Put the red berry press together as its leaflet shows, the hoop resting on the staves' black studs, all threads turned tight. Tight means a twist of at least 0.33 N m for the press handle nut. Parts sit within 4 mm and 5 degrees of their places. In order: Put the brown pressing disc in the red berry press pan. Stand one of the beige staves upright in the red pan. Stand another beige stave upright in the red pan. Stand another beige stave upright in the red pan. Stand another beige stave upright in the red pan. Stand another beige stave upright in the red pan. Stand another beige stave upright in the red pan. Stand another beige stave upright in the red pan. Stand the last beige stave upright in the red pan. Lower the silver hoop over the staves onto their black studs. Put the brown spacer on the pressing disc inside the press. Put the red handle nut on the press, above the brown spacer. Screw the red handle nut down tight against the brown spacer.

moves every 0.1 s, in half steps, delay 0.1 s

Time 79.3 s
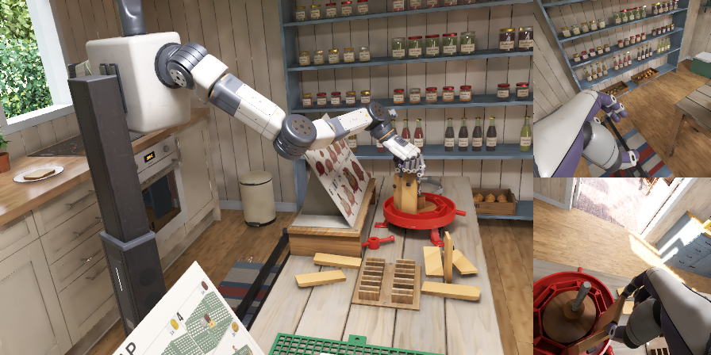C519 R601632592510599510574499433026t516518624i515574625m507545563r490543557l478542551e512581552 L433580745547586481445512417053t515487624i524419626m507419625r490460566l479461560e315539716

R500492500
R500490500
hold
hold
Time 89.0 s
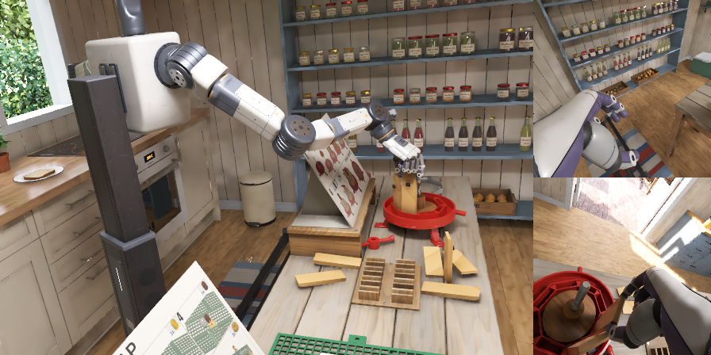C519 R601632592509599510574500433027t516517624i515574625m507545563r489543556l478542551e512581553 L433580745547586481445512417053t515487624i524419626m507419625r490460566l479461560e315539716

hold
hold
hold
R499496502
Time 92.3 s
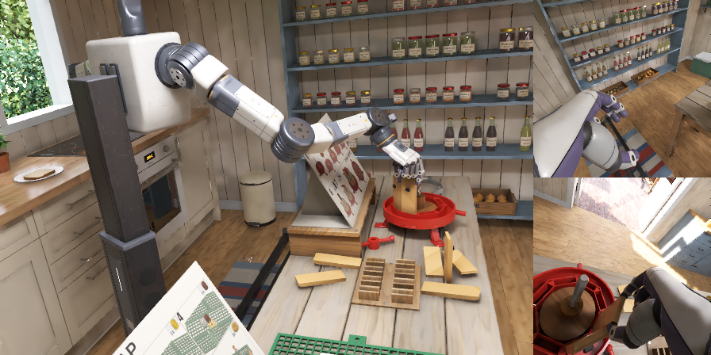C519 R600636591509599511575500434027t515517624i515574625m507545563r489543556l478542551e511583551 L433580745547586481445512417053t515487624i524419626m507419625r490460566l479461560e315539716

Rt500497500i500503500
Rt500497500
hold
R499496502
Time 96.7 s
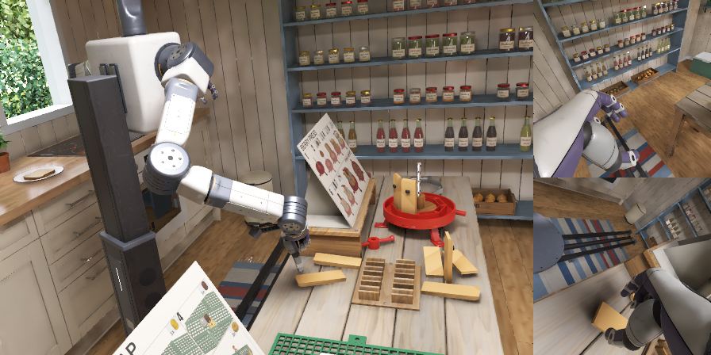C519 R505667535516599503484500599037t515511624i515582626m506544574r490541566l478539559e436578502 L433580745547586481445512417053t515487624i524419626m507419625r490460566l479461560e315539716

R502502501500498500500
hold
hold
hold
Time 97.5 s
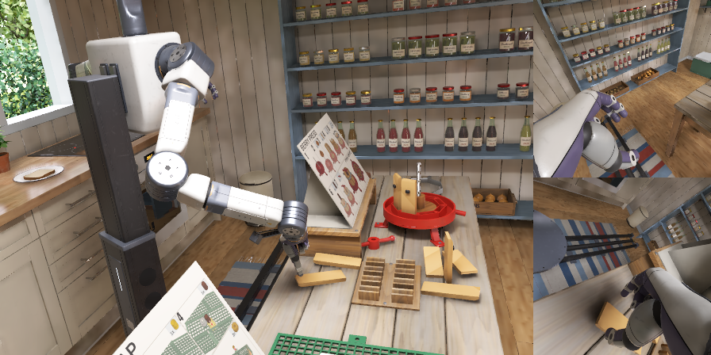C519 R505668535517599504481500598037t515511624i515582626m506544574r490541566l478539559e433584507 L433580745547586481445512417053t515487624i524419626m507419625r490460566l479461560e315539716

Re485566586
Re495562589
Re505558590
Re514552588
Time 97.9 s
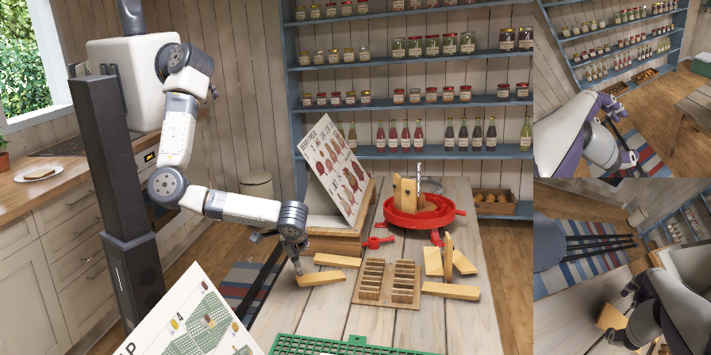C519 R505668535517598504482499598037t515511624i515582626m506544574r490541566l478539559e430598525 L433580745547586481445512417053t515487624i524419626m507419625r490460566l479461560e315539716

Re524546589
Re533540588
Re535532580
R500500500
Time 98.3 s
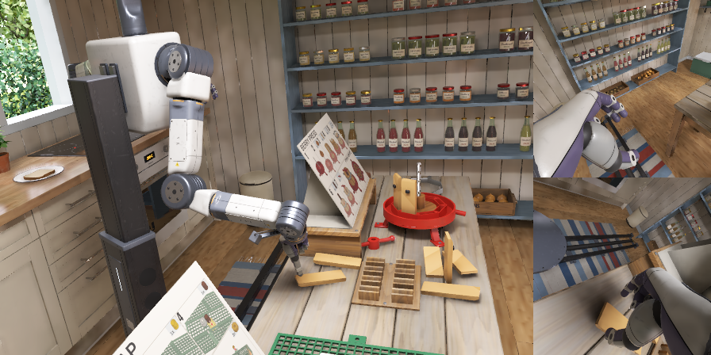C519 R505668535517598504482499598037t515511624i515582626m506544574r490541566l478539559e434608544 L433580745547586481445512417053t515487624i524419626m507419625r490460566l479461560e315539716

Re509506518
hold
hold
hold
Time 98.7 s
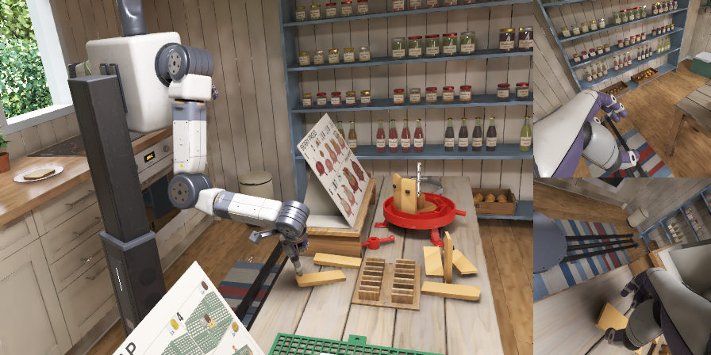C519 R505668535517599504482500598037t515511624i515582626m506544574r490541566l478539559e437611550 L433580745547586481445512417053t515487624i524419626m507419625r490460566l479461560e315539716

R504520499e500496487
R506540500e499494477
R506550500500502500500e501492471
R506548500t500505500i500495500e502492473
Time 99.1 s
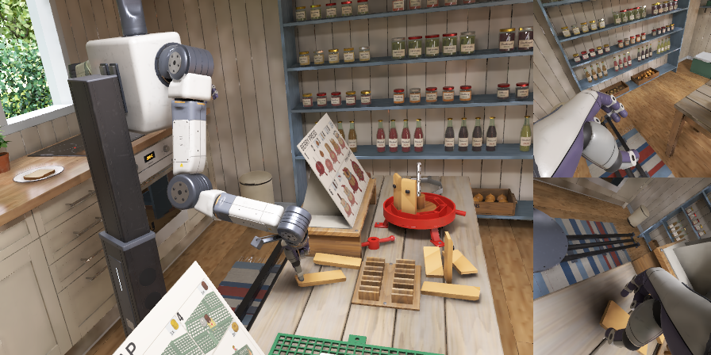C519 R505674535516599503482500598037t515511624i515582626m506544574r490541566l478539559e437610547 L433580746547586481445512417053t515487624i524419626m507419625r490460566l479461560e315539716

R504536499
R504522501i500495500
R503510503t500504500i500494500
Rt500504500
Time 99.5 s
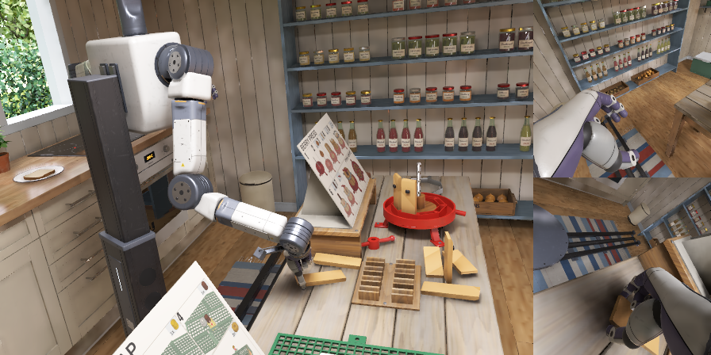C519 R506680535516599503482500598030t515516624i515577626m506544574r490541566l478539559e438609544 L433580745547586481445512417053t515487624i524419626m507419625r490460566l479461560e315539716

R500502500t500504500i500494500
Rt500502499i500496499
Rt500504499i500495499m501500498r500500498l501501498
Rt501506499i501493499m501500497r500500497
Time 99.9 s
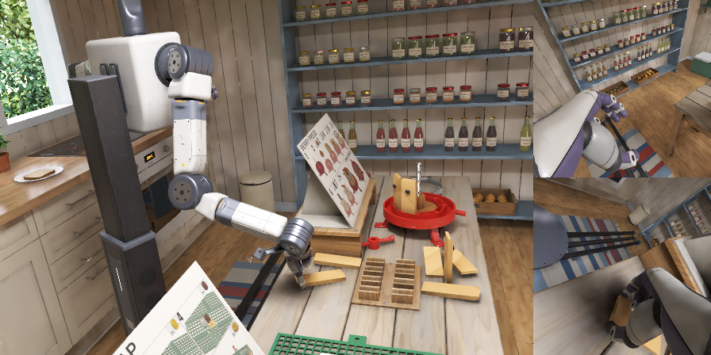C519 R506681535517599503482500598028t515517624i515575626m506544574r490541566l478539559e439609544 L433580745547586481445512417053t515487624i524419626m507419625r490460566l479461560e315539716

R502494501499500502500m500500497l501500497
R506484500m500500497r500500497l500500498
R511466499498500506500e500494481
R516452501498500508500t500506500i500495499m500500497r500501498l500501498e499488464
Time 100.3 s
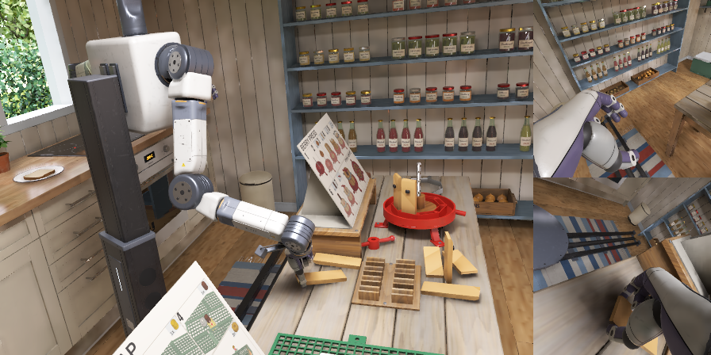C519 R507678535516599503482500598027t515517624i515574626m506544570r490540562l479540556e439609544 L433580745547586481445512417053t515487624i524419626m507419625r490460566l479461560e315539716

R522434503499500510500e501478444
R526420504498500512500e507470433
R526408504498502512500e513472439
R523408505500502513500e516472442
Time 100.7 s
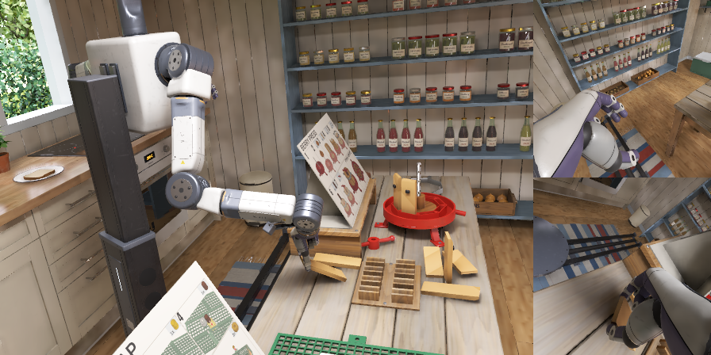C519 R512664536508600501482501598027t515517625i515574625m506544567r490541561l479540554e439605533 L433580745547586481445512417053t515487624i524419626m507419625r490460566l479461560e315539716

R515438505e513478460
hold
R500498500
R500502500500502500500
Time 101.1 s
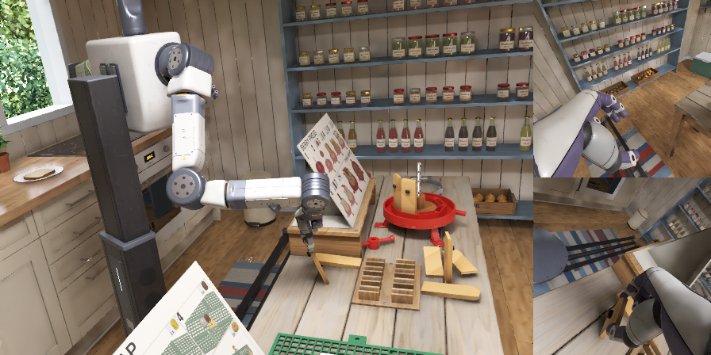C519 R514653536503600501483500599027t515517625i515574625m506544567r490541561l479540554e442601525 L433580745547586481445512417053t515487624i524419626m507419625r490460566l479461560e315539716

hold
R500500500500500500500
R501500498
Re503510516
Re508522534
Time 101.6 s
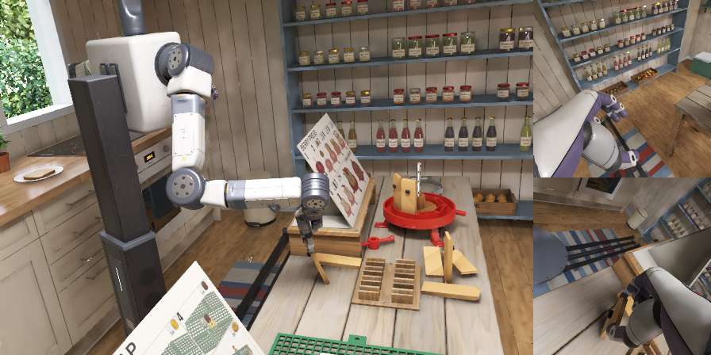C519 R514653536503600501484500599027t515517625i515574625m506544567r490541561l479540554e442601525 L433580745547586481445512417053t515487624i524419626m507419625r490460566l479461560e315539716

Re509522538
hold
hold
hold
